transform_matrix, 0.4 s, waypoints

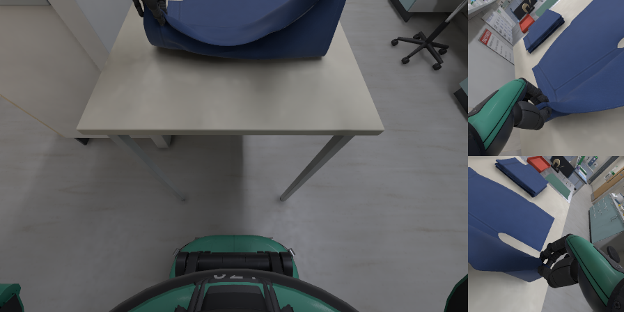R 646 -209 181, -1 0 -100, 100 0 -1, 1, tips 18 42 123, 27 57 125, 5 59 125, -13 52 122, -28 53 110. L 653 171 99, 1 1 -100, -100 0 -1, 0, tips 17 -49 120, 19 -60 126, 3 -56 124, -12 -52 122, -27 -54 109. Base. Head 0 50. Camera 175 0 355, 44 0 -90, 0 -100 0
right matrix: 0.000 1.000 -0.008 0.646 1.000 0.000 0.002 -0.209 0.002 -0.008 -1.000 0.181; gripper: 0.001; thumb: 0.018 0.042 0.123; index: 0.027 0.057 0.125; middle: 0.005 0.059 0.125; ring: -0.013 0.052 0.122; little: -0.028 0.053 0.110
left matrix: -0.002 -1.000 0.007 0.653 -1.000 0.002 0.009 0.171 -0.009 -0.007 -1.000 0.099; gripper: 0.000; thumb: 0.017 -0.049 0.120; index: 0.019 -0.060 0.126; middle: 0.003 -0.056 0.124; ring: -0.012 -0.052 0.122; little: -0.027 -0.054 0.109
base: 0.000 0.000 0.000
head: 0.000 0.872

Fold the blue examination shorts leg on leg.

right matrix: 0.001 1.000 -0.008 0.650 1.000 -0.001 0.001 -0.212 0.001 -0.008 -1.000 0.185; gripper: 0.000; thumb: 0.021 0.077 0.102; index: 0.019 0.037 0.115; middle: 0.005 0.045 0.119; ring: -0.013 0.053 0.121; little: -0.028 0.054 0.110
left matrix: -0.003 -1.000 0.007 0.654 -1.000 0.003 0.010 0.177 -0.010 -0.007 -1.000 0.105; thumb: 0.021 -0.076 0.102; index: 0.020 -0.035 0.114; middle: 0.004 -0.046 0.119; ring: -0.012 -0.051 0.122; little: -0.027 -0.055 0.109
head: 0.001 0.870
